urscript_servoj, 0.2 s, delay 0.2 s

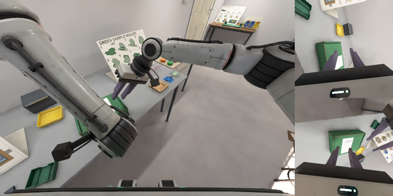R joints 94 14 -92 85 110 -56 34, 461 134 158, -3 59 -81, -52 68 52, 38. L joints 128 0 -129 138 91 -100 79, 357 245 176, 52 72 -46, 37 29 88, 50. Torso joints 304. Base. Head 0 48. Camera 149 0 492, 67 0 -74, 0 -100 0
servoj([1.6425, 0.2434, -1.6097, 1.4905, 1.9115, -0.9753, 0.5974]) # right
rq_move(178) # right
servoj([2.2412, 0.0055, -2.2540, 2.4008, 1.5854, -1.7511, 1.3833]) # left
rq_move(155) # left
set_torso([0.304])
set_base([0.000, 0.000, 0.0000])
set_head([-0.0003, 0.8367])

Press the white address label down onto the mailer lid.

servoj([1.6542, 0.4388, -1.5634, 1.5412, 1.9987, -1.0837, 0.4525]) # right
rq_move(136) # right
servoj([2.3035, 0.0569, -2.2217, 2.4101, 1.6093, -1.7651, 1.3123]) # left
set_base([0.000, 0.000, 0.0001])
